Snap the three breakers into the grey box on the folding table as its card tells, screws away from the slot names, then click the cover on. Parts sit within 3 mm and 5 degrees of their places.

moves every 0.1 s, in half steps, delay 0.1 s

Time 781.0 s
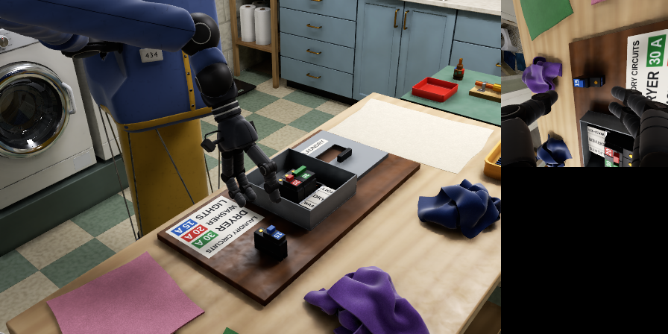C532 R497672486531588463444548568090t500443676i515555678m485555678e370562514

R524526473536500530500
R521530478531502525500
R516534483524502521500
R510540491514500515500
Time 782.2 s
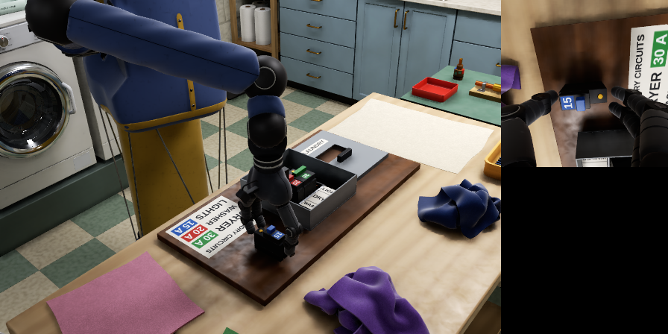C532 R503694479500600500437500578090t500443676i515555678m485555678e403575513

hold
Rt500505500i500496500m500496500
Rt500513500i500488500m500488500
hold
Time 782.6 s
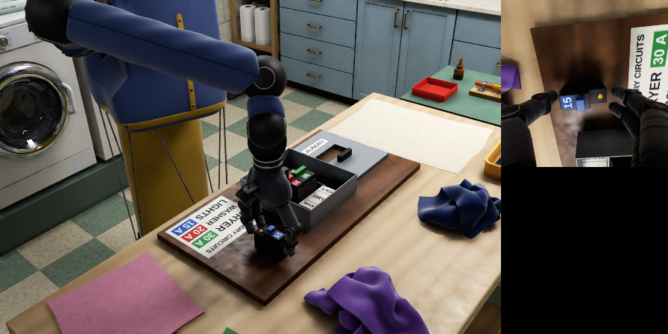C532 R503693478500600500437500578089t500443676i515555678m485555678e402575513

Rt500512500i500488500m500488500
Rt500497500i500500499m500488500
Rt500504499i500496499m500497499
Rt500515497i500487498m500492498
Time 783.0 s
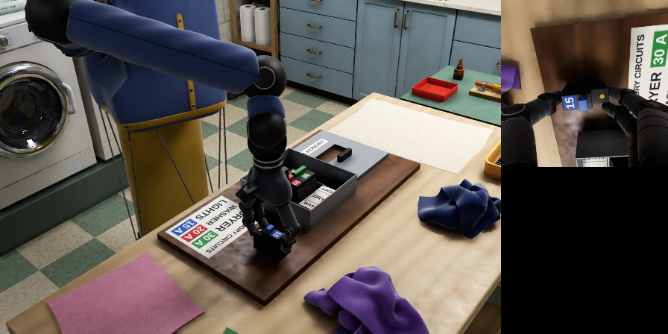C532 R503693478500600500437500578069t500453677i515547678m485543678e402575513

Rt500528494i500479497m500486496
R500494502t500529493i500476496m500483496
R500484502t500529493i500470495m500485497
R501468504i500465493m500490498
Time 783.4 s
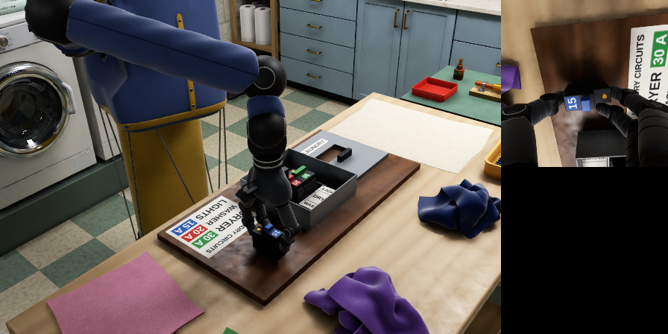C532 R503693478500600500437500578057t500459675i515550678m485527675e402575513

R501442504i500463493
R501420506t500524494i500462492
R509412518
R518416537e513452526
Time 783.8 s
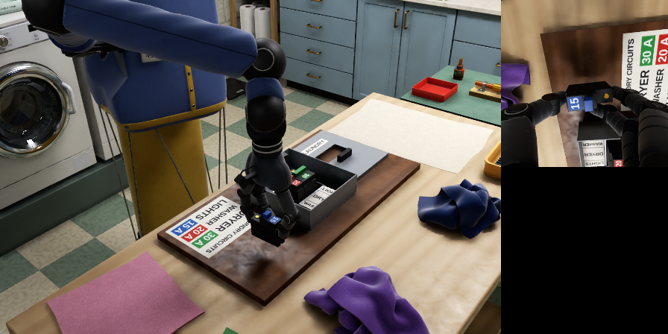C532 R503682479501600500437501578051t500461675i515551679m485518673e401569515

R531438564498500500500e521442536
R543458588498500499500e525452533
R550476609e528476522
R554486616500500498500e531492515
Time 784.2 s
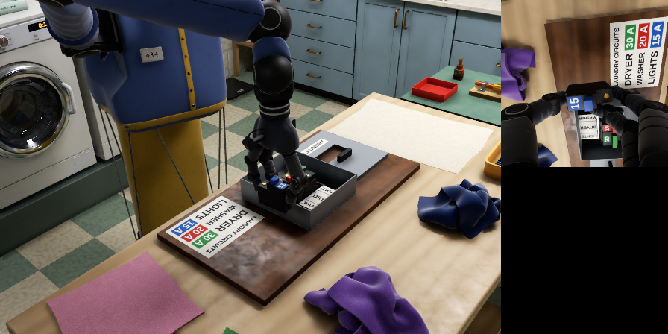C532 R509669491501600498437502578051t500461676i515551679m485518673e404557522

R557494620498500499500e536498513
R557494620497502497500e541498516
R555492618e544498518
R552496615500500498500e548502519
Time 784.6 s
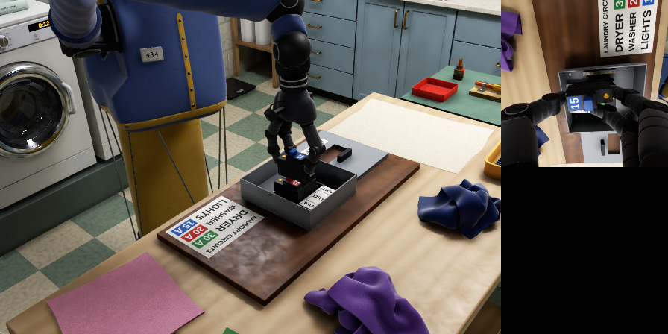C532 R521667516503600496438505578051t500461676i515551679m485518673e411554526

R545508596500500498500e542508512
R533524572500500498500e536518505
R517544541e523530492
R506558517e514540484
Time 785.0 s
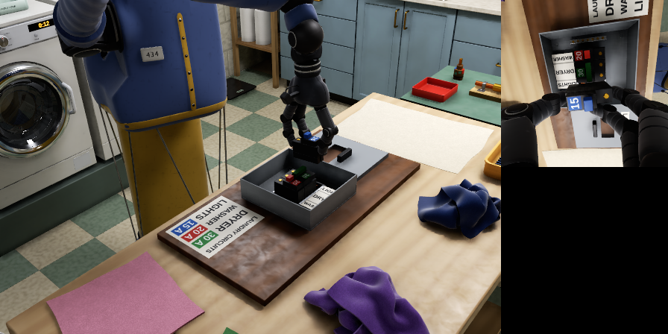C532 R530669536504600495438507578051t500461676i515551679m485518673e421555529

R501560504e508540482
R498552500e504536483
R496536501e503526487
R499522502e501520489
